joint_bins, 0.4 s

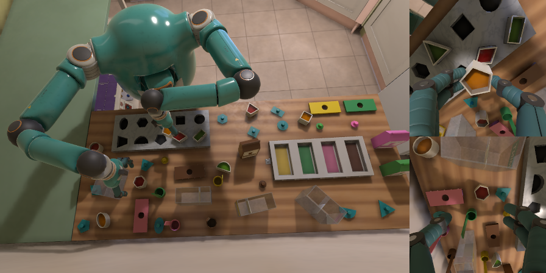R joints 99 64 -60 95 -81 102 73, 502 -204 1038, -1 1 -100, -95 30 1, 83, tips 0 -51 145, 12 49 147, -12 49 147. L joints 109 36 -70 115 -81 92 133, 339 -17 990, 0 1 -100, 86 51 0, 38, tips 0 28 145, 12 -26 146, -12 -28 147. Torso joints 452. Base. Camera 740 67 1841, -36 5 -93, 29 95 -6

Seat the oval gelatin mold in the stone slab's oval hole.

126 134 128 70 116 133 25 169 128 128 128 128 128 128 128 128 128 124 94 116 109 110 118 112 46 128 124 127 128 130 127 128 131 127 128 128 128 128
